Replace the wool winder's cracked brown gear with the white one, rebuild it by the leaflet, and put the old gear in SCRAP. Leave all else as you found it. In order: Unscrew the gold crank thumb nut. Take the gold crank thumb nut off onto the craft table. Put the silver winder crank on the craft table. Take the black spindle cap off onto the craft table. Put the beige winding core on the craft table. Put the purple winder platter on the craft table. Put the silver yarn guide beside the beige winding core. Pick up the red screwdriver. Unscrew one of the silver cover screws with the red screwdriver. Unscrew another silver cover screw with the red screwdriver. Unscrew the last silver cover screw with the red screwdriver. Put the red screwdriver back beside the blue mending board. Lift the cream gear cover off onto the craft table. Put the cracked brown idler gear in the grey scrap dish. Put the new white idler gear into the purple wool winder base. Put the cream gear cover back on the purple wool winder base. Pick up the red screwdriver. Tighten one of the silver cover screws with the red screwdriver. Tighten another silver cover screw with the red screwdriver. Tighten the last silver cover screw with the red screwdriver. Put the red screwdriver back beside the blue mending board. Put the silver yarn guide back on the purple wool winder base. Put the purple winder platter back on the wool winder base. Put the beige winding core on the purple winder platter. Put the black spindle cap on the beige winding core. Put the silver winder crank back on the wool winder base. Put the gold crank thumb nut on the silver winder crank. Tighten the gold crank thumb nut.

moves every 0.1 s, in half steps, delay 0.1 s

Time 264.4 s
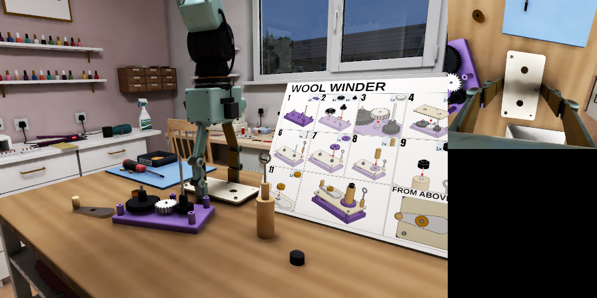C512 R493561424500600500562500579116e466380363

hold
hold
R500500500500500500496
R500500500500500500496
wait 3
R500486500
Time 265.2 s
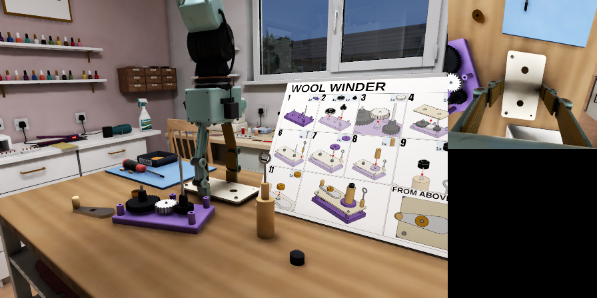C512 R493561424500600500562500579099e466380363

R498468498
R493436490500498500500
R485414481500494502500
R472398464498490502500
